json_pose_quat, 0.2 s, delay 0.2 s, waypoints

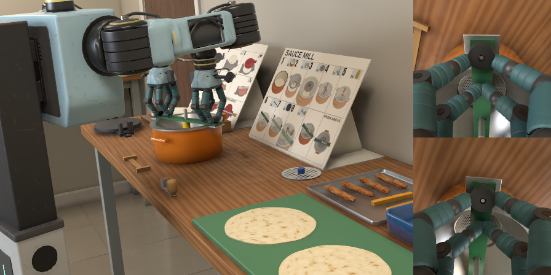R 468 42 126, 0 0 -100, -97 -25 0, 18, tips 18 -16 130, 19 18 131, -19 5 130, -19 -5 130. L 440 221 125, -1 0 -100, 99 15 -1, 17, tips 19 16 129, 19 -18 130, -19 -5 130, -19 5 130. Base. Camera -517 -1231 490, 59 77 -25, 78 -62 -8
{"right": {"position": [0.468, 0.042, 0.126], "rotation": [0.001, 0.789, -0.614, -0.001], "gripper": 0.018, "thumb": [0.018, -0.016, 0.130], "index": [0.019, 0.018, 0.131], "middle": [-0.019, 0.005, 0.130], "ring": [-0.019, -0.005, 0.130]}, "left": {"position": [0.440, 0.221, 0.125], "rotation": [0.002, -0.652, -0.758, 0.003], "gripper": 0.017, "thumb": [0.019, 0.016, 0.129], "index": [0.019, -0.018, 0.130], "middle": [-0.019, -0.005, 0.130], "ring": [-0.019, 0.005, 0.130]}, "base": [0.000, 0.000, 0.000]}

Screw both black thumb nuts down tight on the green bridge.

{"right": {"position": [0.469, 0.041, 0.126], "rotation": [-0.003, 0.788, -0.615, 0.003], "gripper": 0.034, "thumb": [0.018, -0.026, 0.130], "index": [0.019, 0.027, 0.131], "middle": [-0.019, 0.017, 0.131], "ring": [-0.019, -0.018, 0.131]}, "left": {"position": [0.440, 0.221, 0.127], "rotation": [0.000, -0.656, -0.755, 0.000], "gripper": 0.032, "thumb": [0.019, 0.025, 0.130], "index": [0.019, -0.026, 0.131], "middle": [-0.019, -0.017, 0.131], "ring": [-0.019, 0.018, 0.131]}, "base": [0.000, 0.001, 0.000]}
